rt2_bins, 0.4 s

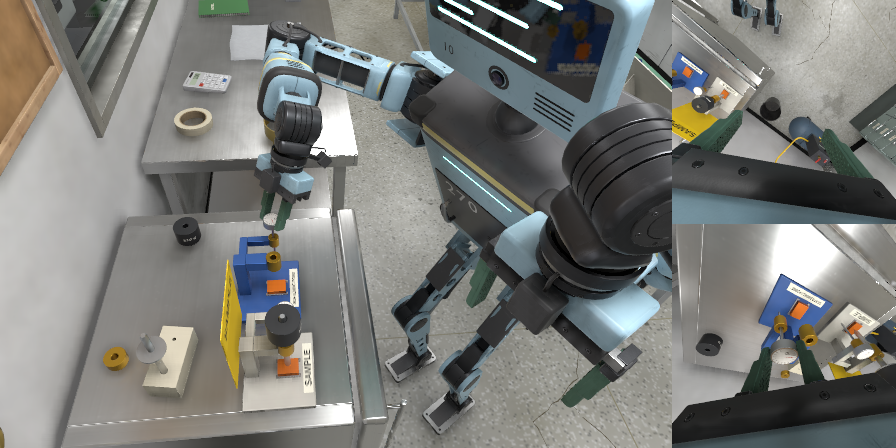R 473 -217 176, 37 9 -93, -22 98 0, 34. L 450 290 461, 0 0 -100, 0 100 0, 110. Base. Camera 722 354 851, -39 -54 -75, -83 55 3

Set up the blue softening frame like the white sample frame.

0 128 129 101 128 128 128 198 128 128 128 128 128 128 0 128 128 128
